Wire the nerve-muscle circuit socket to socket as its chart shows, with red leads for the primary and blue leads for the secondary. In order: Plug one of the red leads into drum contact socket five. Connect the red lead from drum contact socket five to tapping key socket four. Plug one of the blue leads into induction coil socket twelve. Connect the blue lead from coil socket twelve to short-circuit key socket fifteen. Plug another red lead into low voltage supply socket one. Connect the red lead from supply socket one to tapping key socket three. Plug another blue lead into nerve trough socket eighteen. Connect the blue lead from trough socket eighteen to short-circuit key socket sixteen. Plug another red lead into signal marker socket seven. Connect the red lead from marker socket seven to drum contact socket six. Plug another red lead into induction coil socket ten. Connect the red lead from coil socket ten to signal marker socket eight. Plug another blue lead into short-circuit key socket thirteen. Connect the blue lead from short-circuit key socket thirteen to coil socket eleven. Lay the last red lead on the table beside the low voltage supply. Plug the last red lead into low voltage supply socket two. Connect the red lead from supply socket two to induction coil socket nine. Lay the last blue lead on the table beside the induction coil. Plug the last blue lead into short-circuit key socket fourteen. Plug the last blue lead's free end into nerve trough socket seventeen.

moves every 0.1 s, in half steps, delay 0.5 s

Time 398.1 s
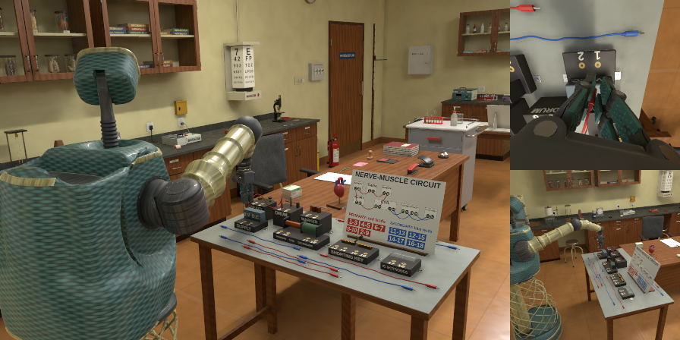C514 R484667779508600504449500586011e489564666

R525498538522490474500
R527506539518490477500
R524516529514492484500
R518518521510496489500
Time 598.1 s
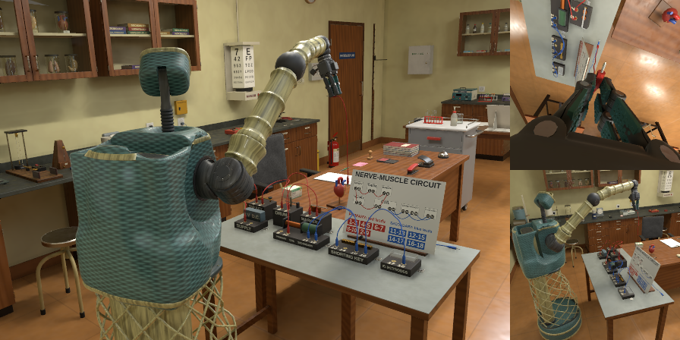C514 R591539784527594479563500578011e532508686

R453494444e493450426
R452498442e494454424
R452498442e491458427
R453498446e488464435
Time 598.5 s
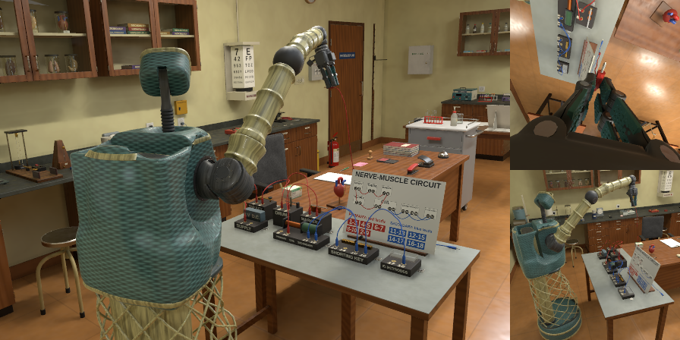C514 R586530778527594479563500578011e530502680

R457498452e488470443
R465498461e490478454
R474498470e493484466
R483498482e494490479
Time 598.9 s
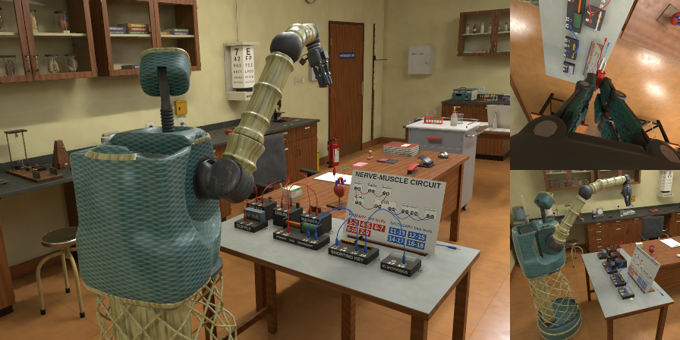C514 R577529766527594479563499578011e527490664

R489500490e498494489
R493500496
hold
hold
